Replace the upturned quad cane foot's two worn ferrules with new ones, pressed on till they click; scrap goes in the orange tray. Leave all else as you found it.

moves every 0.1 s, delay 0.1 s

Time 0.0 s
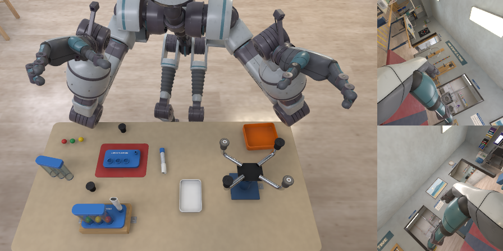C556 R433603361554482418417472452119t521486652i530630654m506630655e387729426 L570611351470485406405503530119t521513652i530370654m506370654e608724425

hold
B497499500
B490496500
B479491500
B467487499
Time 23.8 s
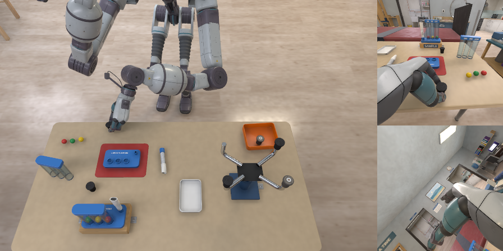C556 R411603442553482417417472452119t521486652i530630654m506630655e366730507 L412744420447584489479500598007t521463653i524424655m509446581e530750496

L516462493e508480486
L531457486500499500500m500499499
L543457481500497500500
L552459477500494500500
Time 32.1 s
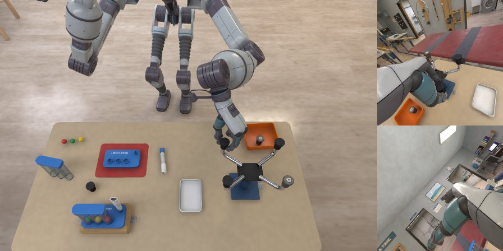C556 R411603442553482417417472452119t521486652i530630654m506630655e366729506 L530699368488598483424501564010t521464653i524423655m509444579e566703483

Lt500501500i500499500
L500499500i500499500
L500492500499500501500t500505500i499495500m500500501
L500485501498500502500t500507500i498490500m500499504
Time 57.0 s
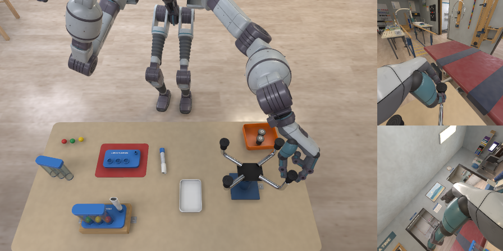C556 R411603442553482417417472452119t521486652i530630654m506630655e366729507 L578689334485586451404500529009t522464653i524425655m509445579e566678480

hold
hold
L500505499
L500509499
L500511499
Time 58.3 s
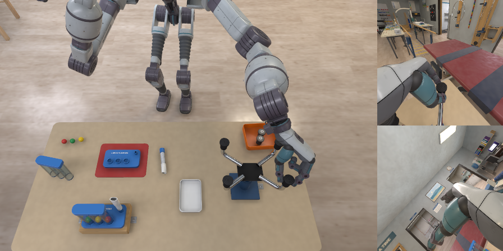C556 R411603442553482417417472452119t521486652i530630654m506630655e366729507 L578697334485586450404500529010t522465653i524424655m509445579e567683480

Lt502492499
hold
hold
L500500500t501495499i501504499
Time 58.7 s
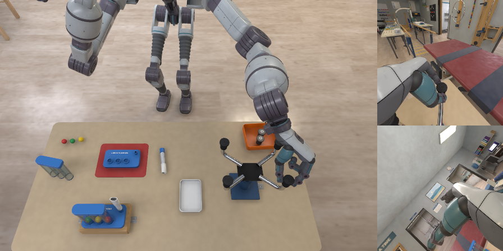C556 R411603442553482417417472452119t521486652i530630654m506630655e366729507 L578697334485586450404500529010t522465653i524425655m509445579e567683480

L500501500t499500500i500500501
L500502500i500499500
Lt500501500
Li500500499
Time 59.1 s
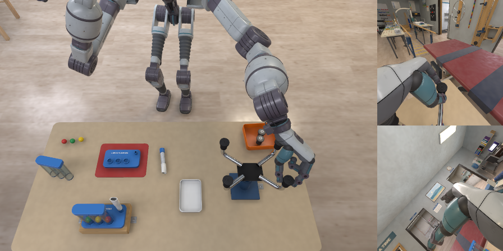C556 R411603442553482417417472452119t521486652i530630654m506630655e366729507 L578697334485586450404500529012t522466653i524423655m509445579e567683480

L500498500t500501500i500499500
L500491500t500505500i499495500m500500501
L499484500t500510499i499489499m500502504
L497479501t500508500i499490500m500501509
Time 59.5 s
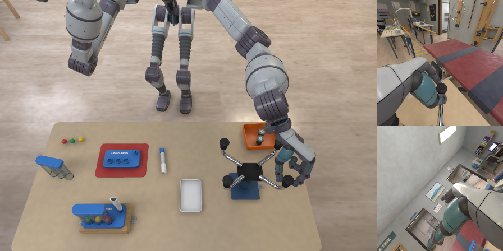C556 R411603442553482417417472452119t521486652i530630654m506630655e366730507 L578695334485585450404500529017t522470653i523420655m509445580e567683480

L494478502t500504500e499486499
L490478503t500499500m500500508
L486482504m500500505
L483493505t500498500
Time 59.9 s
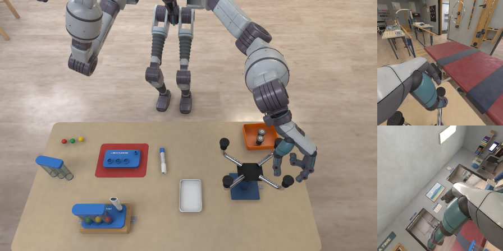C556 R411603442553482417417472452119t521486652i530630654m506630655e366730506 L575687335485586450404500529026t522475653i522411655m509446590e566678480

L484504504m500499502
L490515502
L496519500
L500520500
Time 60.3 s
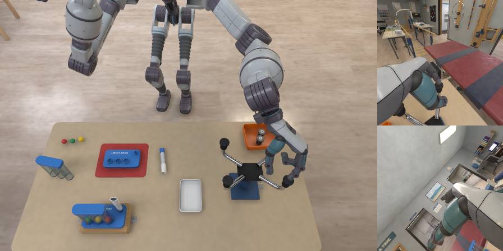C556 R411603442553482417417472452119t521486652i530630654m506630655e366730506 L569689336485586450404500529025t522474653i523411655m509446592e567680480

L500520501i499499500
L500525499
L500529498i497499500
L501528497i497500500
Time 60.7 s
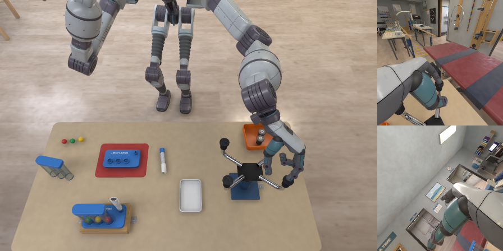C556 R411603443553482417417472452119t521486652i530630654m506630655e366730507 L569690337487584448404503529026t522474653i525410655m509445593e568683481

hold
hold
Li496501500
Li495501500
Li495502500
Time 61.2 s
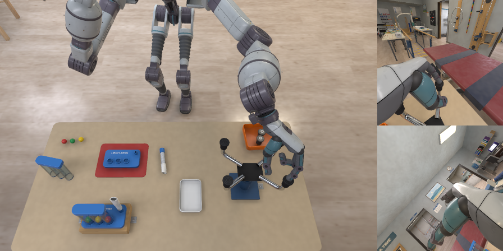C556 R410603443553482417417472452119t521486652i530630654m506630655e366730507 L569691337488584447405505530026t522474653i525410654m509445593e569685482

hold
L502519496i494502501
L502506496
L504496496i493503500
L507491496
L512492496i495500499
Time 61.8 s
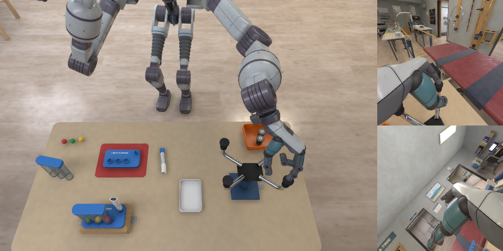C556 R411603442553482417417472452119t521486652i530630654m506630655e366730506 L570690336487585449404503530024t522474653i522413655m509445593e568682481

L518501495i498499499e498490499
L519512495i500499499
L513518496
L505515498
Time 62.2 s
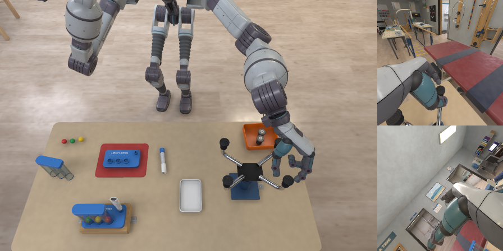C556 R411603442553482417417472452119t521486652i530630654m506630655e366729506 L576690335485586450404500529025t522474653i522411655m509445593e566679480

hold
hold
hold
hold
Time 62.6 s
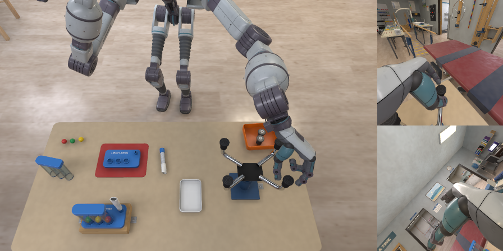C556 R411603442553482417417472452119t521486652i530630654m506630655e366729506 L577693334485586450404500529025t522474653i522411655m509445593e567681480

Lt500498500i500501500
Lt500495500i501504500
L500500500500499500500
L500499500t499496500i500504500
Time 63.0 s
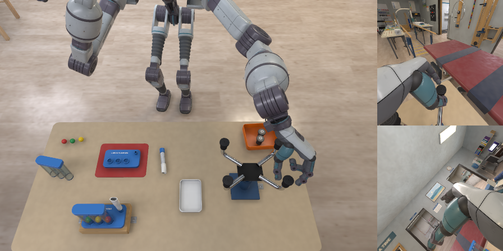C556 R411603442553482417417472452119t521486652i530630654m506630655e366729506 L577693334485586450404500529022t522472653i522412655m509445593e567681480

Lt499496500i500504500
L500499500500499500500t500496500i500504500
L500499500t500496500i500504500
L500498500t500498499i500502499
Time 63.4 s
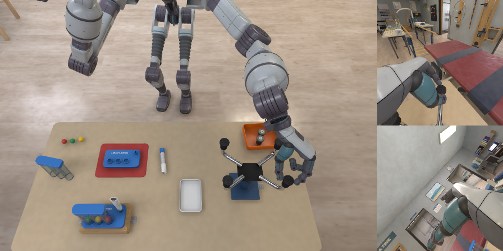C556 R411603442553482417417472452119t521486652i530630654m506630655e366729506 L577693334485586450404500528016t521467653i523417655m509445593e566680480

L500497500t501495498i501506498m500500497
L500497500t501491498i501508498m500501496
Lm500500496
Lt501493499i501506499m500500496
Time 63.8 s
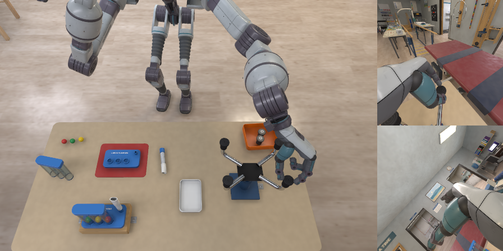C556 R411603442553482417417472452119t521486652i530630654m506630655e366729506 L577692334486586450404500527013t521466653i523419654m509446590e566680480

L500499500t501497499i500503499m500500496
Li500502500m500500496
Lm500500496
Li500503500m500500498
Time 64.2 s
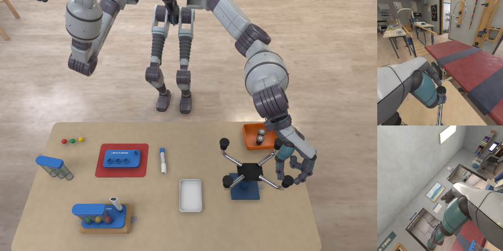C556 R411603442553482417417472452119t521486652i530630654m506630655e366729506 L577692334486586450404500527013t521466653i523419654m509446585e566679480

Lt500497500
hold
Li500504499m500500501
Lt500496500
Li501504499
hold
Lt500497499i500503499
Lt500499500i500501500
L500499500t500501500i500499500
L500492500i500499500
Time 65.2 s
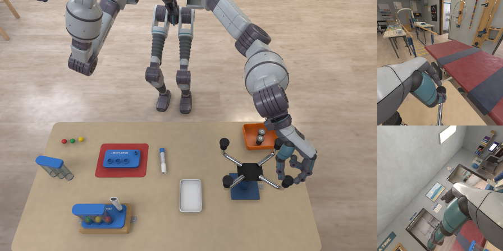C556 R411603442553482417417472452119t521486652i530630654m506630655e366729506 L577692334486585450404500527012t522465653i523419655m509445584e566679480

L500483501t500501500i500499500
L499472507t500503500i499497500m500500502
L498464515t500506500i499494500m500501504
L498464527t500509500i499491500m500502505
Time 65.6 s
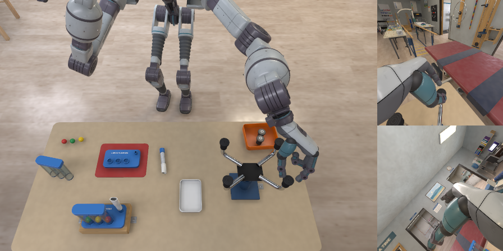C556 R411603442553482417417472452119t521486652i530630654m506630655e366729506 L576684336486585450404500527016t521467653i523417655m509446585e567676480

L498469535t500510500i499490500m500501504e532501516
L498478536t500511500i499489500m499499504e532504517
L498484530t500511500i499489500m499498503e526502515
L498491522t500511500i500489500m500499503
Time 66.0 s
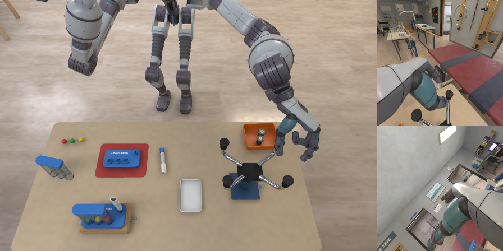C556 R411603442553482417417472452119t521486652i530630654m506630655e366729507 L576673347486585449404501527031t521478653i522405655m509447590e577677485

L499494514t500508500
L499497507
hold
hold
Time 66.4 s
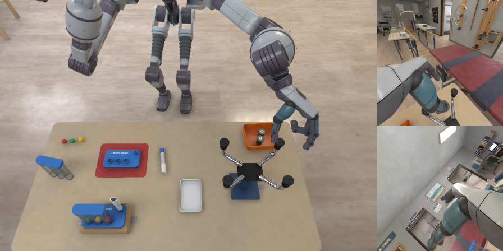C556 R411603442553482417417472452119t521486652i530630654m506630655e366729506 L575670354486585450404500527048t521489653i522395655m509446593e582678488

hold
hold
hold
hold
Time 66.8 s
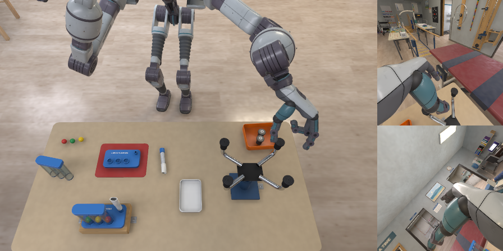C556 R411603442553482417417472452119t521486652i530630654m506630655e366729506 L575670354486586450404500527049t521489653i522395655m509446593e582678488

hold
hold
hold
hold
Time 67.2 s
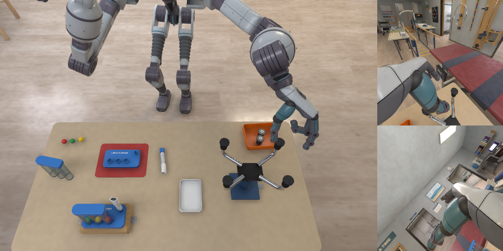C556 R411603442553482417417472452119t521486652i530630654m506630655e366729506 L575670354486586450404500527049t521489653i522395655m509446593e582678488

done
